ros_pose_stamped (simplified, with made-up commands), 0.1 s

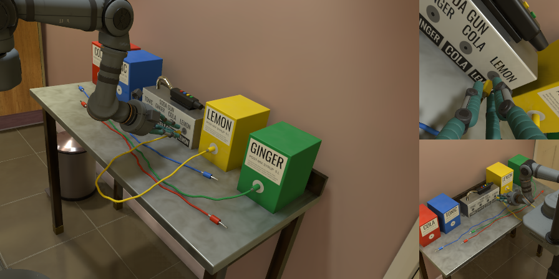R 592 -116 68, 88 0 -47, 47 0 88, 19. Camera -81 -893 605, 65 59 -47, 72 -68 15
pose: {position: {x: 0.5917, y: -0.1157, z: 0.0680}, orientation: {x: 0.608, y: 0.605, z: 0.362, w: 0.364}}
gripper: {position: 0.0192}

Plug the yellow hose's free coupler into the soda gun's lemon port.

pose: {position: {x: 0.5973, y: -0.1156, z: 0.0680}, orientation: {x: 0.608, y: 0.606, z: 0.362, w: 0.364}}
gripper: {position: 0.0097}
